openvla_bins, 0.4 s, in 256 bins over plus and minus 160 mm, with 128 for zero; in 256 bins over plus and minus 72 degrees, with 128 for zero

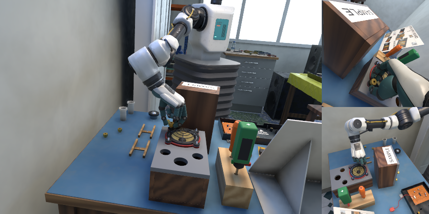R 34 52 741, -7 93 37, 98 13 -13, 18, tips 15 30 124, 24 64 126, 6 63 125, -10 40 66, -22 39 60. Base. Camera 456, 7 -93 -36

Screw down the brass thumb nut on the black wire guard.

128 128 128 126 153 138 0 131 152 118 126 115 124 127 116 123 128 128 126 128 129 125 128 128 128
